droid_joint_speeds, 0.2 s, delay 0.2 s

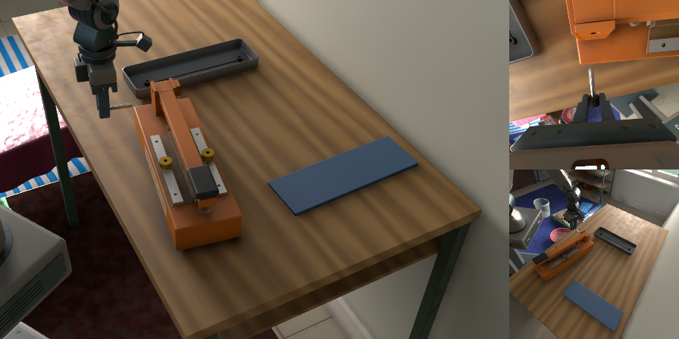R joints -14 20 -11 124 8 38 37, 450 25 82, -3 2 -100, -65 -76 0, 19. Torso joints 449. Base. Camera -327 -757 909, 64 36 -68, 52 -86 4

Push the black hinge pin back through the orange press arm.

[0.12, 0.04, -0.03, -0.15, 0.01, 0.11, -0.14, 1.00, 0.000, 0.000, 0.000, 0.00]
